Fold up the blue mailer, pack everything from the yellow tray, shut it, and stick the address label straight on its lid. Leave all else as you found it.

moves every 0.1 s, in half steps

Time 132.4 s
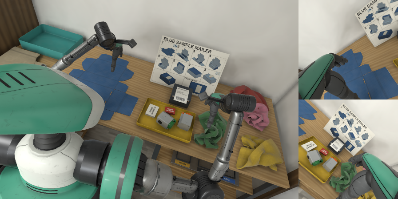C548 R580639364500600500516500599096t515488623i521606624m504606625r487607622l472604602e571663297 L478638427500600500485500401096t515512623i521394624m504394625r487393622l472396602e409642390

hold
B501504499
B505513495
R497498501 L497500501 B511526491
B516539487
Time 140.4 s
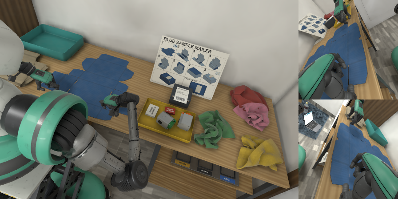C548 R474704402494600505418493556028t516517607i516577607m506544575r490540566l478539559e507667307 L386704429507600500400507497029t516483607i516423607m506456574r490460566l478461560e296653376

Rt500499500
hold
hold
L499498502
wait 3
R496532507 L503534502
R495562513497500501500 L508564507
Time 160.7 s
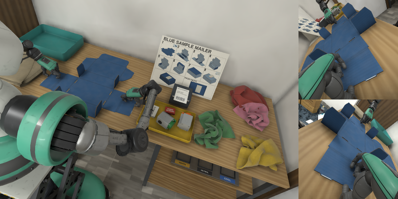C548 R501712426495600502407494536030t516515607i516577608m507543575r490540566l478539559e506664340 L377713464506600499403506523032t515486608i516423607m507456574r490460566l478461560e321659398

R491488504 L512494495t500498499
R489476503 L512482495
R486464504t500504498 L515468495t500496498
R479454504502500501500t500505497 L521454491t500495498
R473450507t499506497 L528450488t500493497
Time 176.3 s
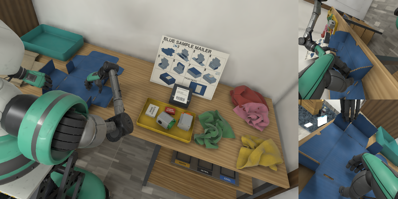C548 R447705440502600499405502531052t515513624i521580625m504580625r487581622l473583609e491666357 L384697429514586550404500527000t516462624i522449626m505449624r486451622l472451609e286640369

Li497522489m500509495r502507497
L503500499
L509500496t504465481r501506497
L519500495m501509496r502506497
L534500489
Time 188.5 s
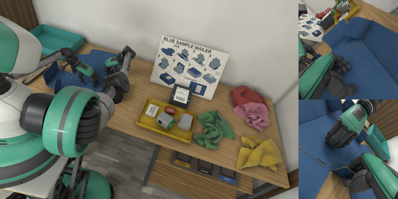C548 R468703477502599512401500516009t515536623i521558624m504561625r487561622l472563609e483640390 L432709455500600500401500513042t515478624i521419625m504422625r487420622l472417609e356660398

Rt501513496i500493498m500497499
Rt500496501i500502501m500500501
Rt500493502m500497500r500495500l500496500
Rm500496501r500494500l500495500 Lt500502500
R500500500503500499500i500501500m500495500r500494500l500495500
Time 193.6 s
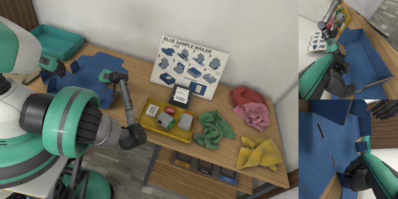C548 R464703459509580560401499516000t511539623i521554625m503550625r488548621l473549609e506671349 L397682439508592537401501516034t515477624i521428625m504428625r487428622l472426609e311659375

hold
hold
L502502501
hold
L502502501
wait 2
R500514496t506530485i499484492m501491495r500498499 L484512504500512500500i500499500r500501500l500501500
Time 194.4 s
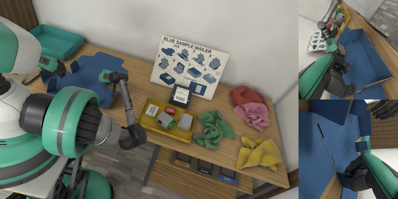C548 R463703459509580560401499516000t511539623i521554625m503550625r488548621l473549609e506671349 L397682439508592537401501517034t515477624i521428625m504428625r487428622l472426609e311659375

R500508496t507534482i499481491m501490495r500497498 L468524507499524502500t500493499i500503500m500501500r500505500l500505500
Rt507535481i498480490m502489494 L461538508499526502500t500499500i500501500m500502500r500503500l500502500
L469544505499522502500t500495500i500506500m500507500r500506500l500505500
L483548502t500492501i500510501m500511501r500506500l500505500
L494542499t501493499i500503500m500501500r500503500l500503500
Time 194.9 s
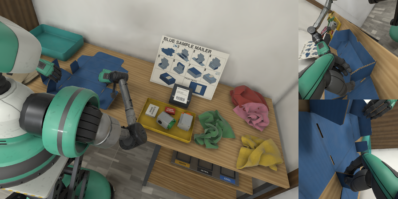C548 R463703458509580559401499516000t512540623i520553625m508551625r488548620l473549609e506671349 L390691440513593535406501533022t515471624i521434626m504435625r487435622l472432610e309658373

L500526500502502501500t502480494i500510497m500504498r500504500l501505500
Rm497487493 L500510500t500499501i500504500m500503500r500504500
L500502500500500500500t500498500i500504500m500503500
Lt501489496i500508498m500505499r500505499l500505500
Lt503473487i499516493m501510496r500506500l500506500
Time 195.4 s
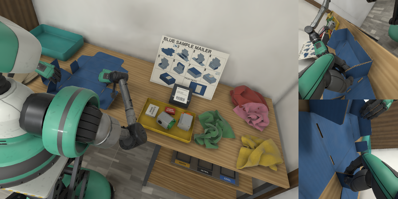C548 R463703458509580559401499516000t512540623i520553625m508551625r488548620l473549609e506671349 L390695440513593535406500534000t516457621i521444624m504441624r487442622l473439610e309659372

Lt503472485i499516493m501510496
Li499518492m500508497r500503500l500503500
Rm497486492 L503500499
R508508502 L513500494500494500500i500519492m500509497r500501500l500502500
R516508509 L525500484500488500500t504475486m501510496r500501500
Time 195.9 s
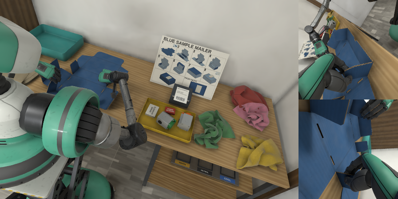C548 R464703459509580559401499516000t512540623i520553625m504551625r488549621l473549609e506671349 L391695439512593535405500532000t515456621i518444624m503442625r487446622l472444610e310659372

R527508518m500488493 L540500474500482500500t505474486i501519492r500502500l500502500
R532508521 L547500470500480500500
R530508520 L545500470500480500500t504473485i498519491m501511495r500502500l500502500
R523510516t503527487i500485493m498488494r501497499 L534500478500484500500t502478490i492513494m500509497r500501500l500501500
R513510510t501510497i500495498m499495498r500499500 L519498488t501492497i497504498m500503499r500499500l500499500
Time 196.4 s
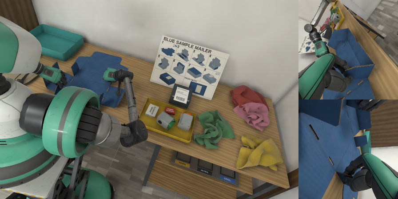C548 R470703463509580559401499516000t512539623i522553625m506551625r488549621l473549609e506669352 L401695433507593537401500517000t515456622i524445625m504442625r487448622l472447610e311662370

R507508504t499500500i499501500m500501500r500501500 Lt502501500i503500500m500500499
Rt500500499i498502500m501502500r500502500l500502500 L502500501t502501500i502499500m500499500r500497500l500497500
Rt500500499i499502500m500502500r500503500l500503500 Lt501502500i502499500m500498500r500497500l500497500
R501506503498500499500t500499499i499502500m500502500r500503500l500504500 Li501498500m500498500r500497500l500497500
Rt501495500i500506500m500508500r500508500l500507500 Lt500507501i500495500m500496500r500492500l500494500
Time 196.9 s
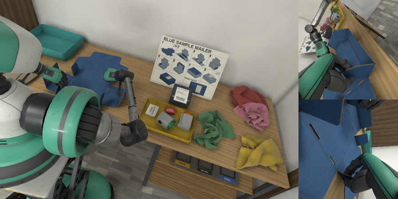C548 R470704463509581558401500516004t512536623i520556625m507554625r488552621l473552609e506669352 L401695433507593537401500517004t516460622i527443625m504439625r487444622l472442610e312663370

Rt502493501i500508500m500511500r500511501l500510500 Lt499509501i497495500m500497500r500491500l500494500
Rt502495501i501505500m500508500 Lt499508502i496496501l500493500
Rt502498501m498503500r500505501l500507500
R500500500497500501500r500502500l500505500 L501494503497498501500t500505501i497496500m500497500r500497500l500495500
R500498507485500503500 L501466526486500504500t500508500i498492500m500493500r500493500l500492500
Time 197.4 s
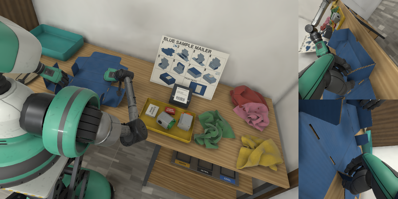C548 R470704463509582557401500516017t514531624i521563625m505563625r488563622l473564609e506669353 L401694433506593535401500516020t515470624i522436625m504435625r487434622l472433610e312663370

R502494517470500504500 L507434552474500506500t500502500i498498500m500498500r500499500l500498500
R504490525460500505500 L529424565467500506500t500505500i499495500m500495500r500496500l500495500
R501494526458498506500 L558438556467498506500t500503500i499498500m500498500l500498500
R502492524459500507500 L587466538474498506500t500508500i500492500m500492500r500492500l500492499
R503492523459500507500 L603490522481498505500t500502500i500498500m500498500r500498500l500498499
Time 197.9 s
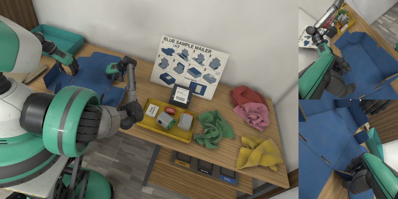C548 R471703468504596526401500517017t515531624i521563625m505563625r488563621l473565609e501660370 L414681445501599510401500515036t515479624i521427626m504427625r487427622l472424609e331659392

R503492523462500506500 L607506515484496504500t500506500i500494500m500494500r500494500l500494500
R501492522463498504500m499500500 L602514515486496504500t500502500i500499500m500499500r500499500l500499500
R499496513475500504500 L585542512490496501500t500507500i500494500m500494500r500494500l500494500
L561576510495498501500i500495500m500495500r500495500
L532602504497498501500
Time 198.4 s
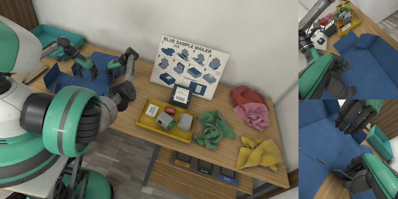C548 R471702470500600505401499517017t515531624i521563625m504563625r488563621l473565609e490646385 L435691448498600500401498514050t515485624i521421626m504420625r487420622l472418609e352658400

R503498499501500498500 L513608501
L501580498
L498538499
R498500499
L498502499
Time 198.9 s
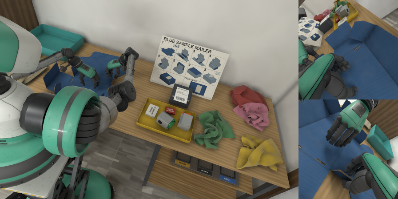C548 R471702470501600506401500516017t515531624i521563625m504563625r488563621l473565609e491646385 L436704448498600500401498513051t515486624i521420626m504420625r487419622l472418609e355662396

hold
hold
hold
L500498500
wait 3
R497502498490502501500t500501500r500498500l500498500 L497512498
R493504496485502503500t501508498i500497499m500498499 L493526496500502500500
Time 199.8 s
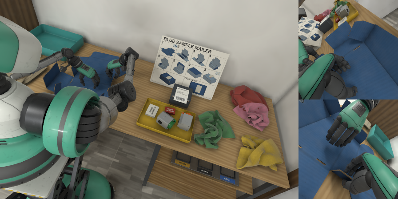C548 R471702470501600503401500517017t515531624i521563625m504563625r488563621l473565609e490646386 L436705448498600500401498513051t515486624i521420626m504420625r487419622l472418609e354662396

R492502498487502502500t500502500i500499500m500498500 L490534497
Rt501506499i500498500l500499500 L492530498501502498500
Rt501513496i500494498m501497499 L495520497
Rt502521492i500489497m501494498 L495518497499502502500
Rt502520491i500489496m500494498r500495500l500496500
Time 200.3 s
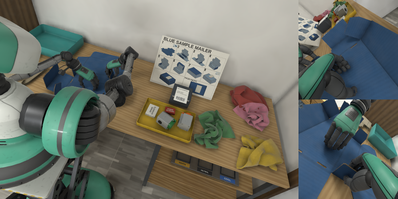C548 R470702469500600498402500518000t516543621i521557624m504559624r488561621l473563609e487642389 L435709447500600501401500515051t515486624i520420625m504420625r487419622l472418609e354664395

Rt504526486i499484493m500493497
R500500500505500499500 Lt500501500i501499500
R500498493515500497500t504525486i499482492m500492496r501495498l500497500
R499496486523500497500m500491496r501494497 Lt500502501
R499494481528502495500t504525486i497481492l500498500
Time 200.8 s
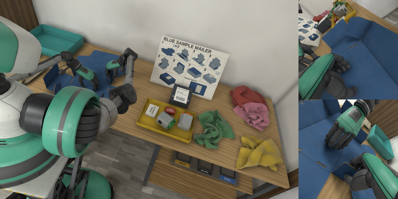C548 R470702469501600507402500518000t517545621i525557624m504557624r488557622l472557609e493650382 L435709447500600500401500515051t515486624i521420625m504420625r487419622l472418609e354663395

R498494480533502494500t503526485m501492497r500496498
R496492479535500495500
R496490484530500496500
R496492486524500498500
R495494488523500497500 Li500499501
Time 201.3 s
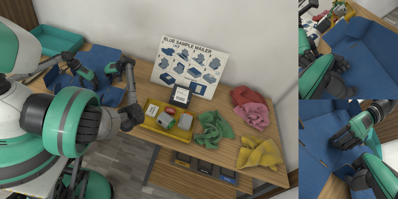C548 R469700465506594532402500518000t514545621i516556624m504557624r487557621l472557609e502662367 L435709447499600500401499515051t515486625i522420625m504420625r487419622l472418609e354663395

R497494489523500497500 Lt500503500m499499501
R497494489521500496500
R497494489520500498500 L496518500t499503500
R495494488522500499500
R495496488525502496500 Li499498500
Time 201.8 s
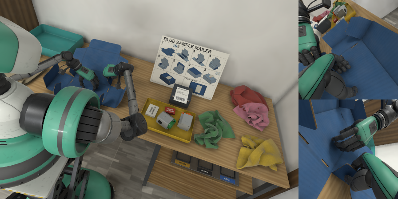C548 R469699463509587549402500518000t514545621i517556624m504557624r487557621l472557609e506666357 L435709447500600500401500515051t515486624i522420626m504420625r487419622l472418609e354663395

R496496484533502496500
R495496481535500495500
R494498483531500495500 Li499498500
R496498486526500494500
R495498488523500497500 Lm500498500
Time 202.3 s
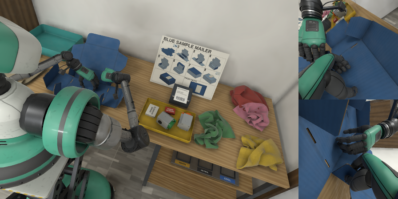C548 R468699460513571569402500518000t514545621i517556624m504557624r487558621l472557609e509671345 L435709447500600500401500515051t515487624i521420625m504420625r487419622l472418609e354663395

R496498491520500498500t507526485i503481491m500491495
Lt499503500i499498500m501498501
hold
R498500499i498484492m501492496r500497499 Li499498500
Lt498503500
Rt503525486i497485493
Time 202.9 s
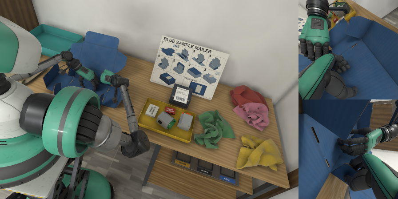C548 R468698459514564575402500518000t516544622i523556624m504557624r487557621l472557609e509672341 L435709447500600500401500515052t516487624i521420625m504420625r487419622l472418609e354663395

R496504486500502500500t503521489i498486494m500494497r500498499
R494506471500504500500t502519491i498488495
R491510463t502517492m500495497
R490516465t503516493i498489495m501495498r500499500 Lm499498500
R492520470t504515493m501496498 Lt497502500i500499500m498498500
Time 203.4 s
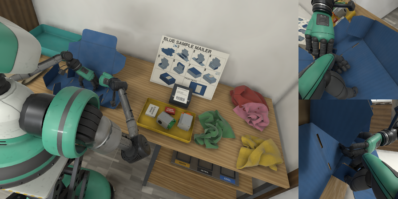C548 R466699453515563576402500519000t514543622i520556624m504556623r487557621l472557609e510672335 L435709447500600500401500515053t516487624i521419625m505420625r487419622l472418609e354664395

R493526473t504516493i500488495m501495499l500498500 Lm498498501
R495528481
R497528489t505515494r501498499 Lt496502500
R499528497m500496498
R502528501t506515494i499489496 Lt496501501
